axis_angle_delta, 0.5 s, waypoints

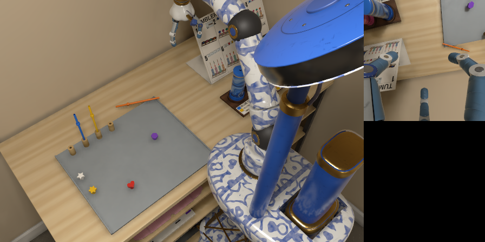R 583 -77 1186, 1 0 -100, 67 74 0, 103, tips 0 -63 147, 51 29 147, -50 29 147. Base. Camera -294 634 2084, 48 -38 -79, -64 -77 -2

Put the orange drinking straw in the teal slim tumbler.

position: 7.9 6.0 -4.3; rotation: 0.00 -0.01 -1.00 22.2; gripper: 6.6; thumb: 0.0 1.6 0.0; index: -1.9 -1.1 -0.9; middle: 1.9 -1.1 -1.0
